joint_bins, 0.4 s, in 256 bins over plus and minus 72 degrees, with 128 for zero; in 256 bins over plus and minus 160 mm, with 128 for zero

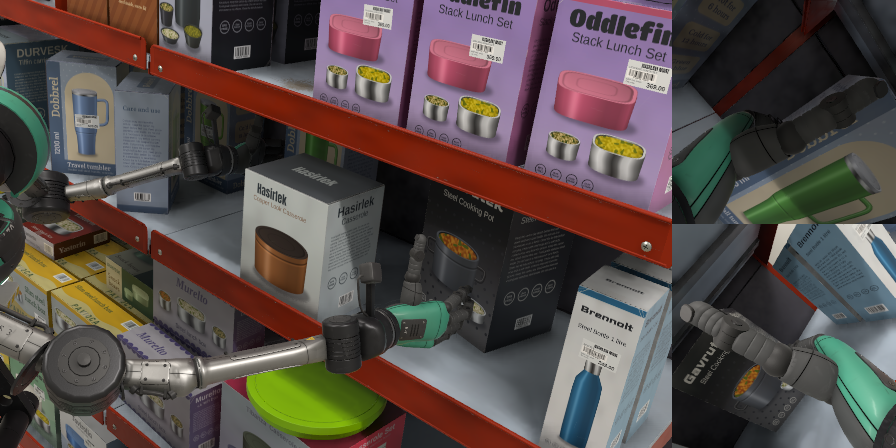R joints 64 16 -49 45 -58 22 -161, 742 -32 1263, 23 97 -3, 97 -23 -5, 74, tips 123 19 41, 23 107 124, 4 108 126, -12 104 122, -29 104 102. L joints -3 46 13 117 -9 -50 145, 540 479 1283, 99 -12 -4, -12 -99 7, 76, tips 123 -19 41, 24 -110 123, 6 -109 125, -12 -106 122, -29 -104 102. Torso joints 439. Camera 481 -1070 1832, 9 91 -41, 99 -6 10

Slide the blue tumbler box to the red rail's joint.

128 128 128 128 128 128 129 196 128 128 128 128 128 128 128 128 128 128 128 128 128 128 128 141 120 111 131 112 111 130 199 128 128 128 128 128 128 128 128 128 128 128 128 128 128 128 127
